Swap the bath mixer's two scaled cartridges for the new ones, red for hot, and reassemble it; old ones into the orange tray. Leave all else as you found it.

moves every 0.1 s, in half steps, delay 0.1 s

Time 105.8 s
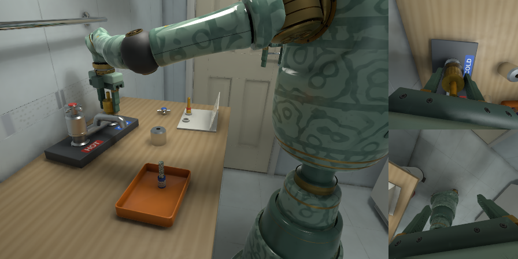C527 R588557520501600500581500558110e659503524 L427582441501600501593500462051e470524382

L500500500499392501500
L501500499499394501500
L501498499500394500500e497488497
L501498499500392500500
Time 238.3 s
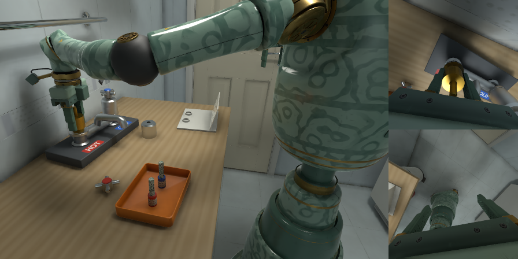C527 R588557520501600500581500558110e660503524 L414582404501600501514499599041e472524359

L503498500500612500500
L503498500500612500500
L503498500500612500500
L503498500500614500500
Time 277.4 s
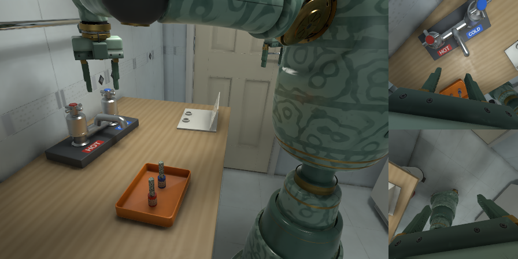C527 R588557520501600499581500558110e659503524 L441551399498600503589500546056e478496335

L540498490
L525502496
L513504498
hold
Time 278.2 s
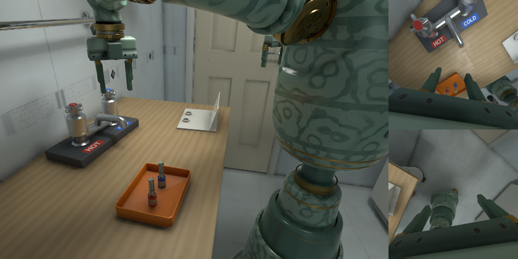C527 R588557520501600500581500558110e659503524 L449552397501600501589499546056e481489333

hold
hold
hold
hold
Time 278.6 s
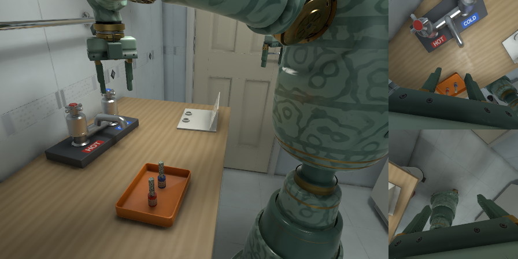C527 R588557520501600500581500558110e660503524 L449552397501600501589499546056e481489333

done
